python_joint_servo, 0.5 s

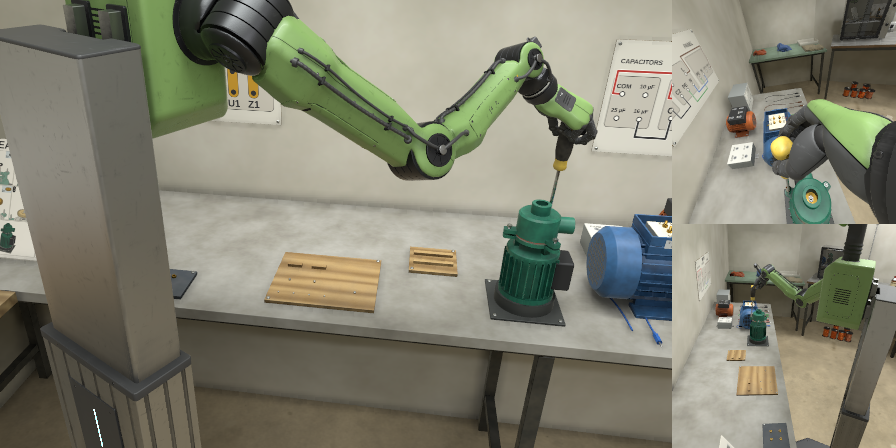R joints 41 29 75 -77 86, 688 -456 387, 60 15 -79, 12 -99 -9, 25, tips 14 27 124, 24 64 125, 6 69 125, -10 43 56. Torso joints 923. Base. Camera -530 -760 767, 72 52 -46, 60 -80 2
arm.servo_j([0.718, 0.499, 1.311, -1.344, 1.502])
arm.gripper.move(0.025)
arm.move_thumb(0.014, 0.027, 0.124)
arm.move_index(0.024, 0.064, 0.125)
arm.move_middle(0.006, 0.069, 0.125)
arm.move_ring(-0.010, 0.043, 0.056)
torso.move(0.923)
base.move(0.000, 0.000, 0.000)

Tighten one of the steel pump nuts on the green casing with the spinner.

arm.servo_j([0.720, 0.498, 1.309, -1.344, 1.501])
arm.gripper.move(0.010)
arm.move_thumb(0.019, 0.048, 0.117)
arm.move_index(0.023, 0.058, 0.122)
arm.move_middle(0.006, 0.057, 0.122)
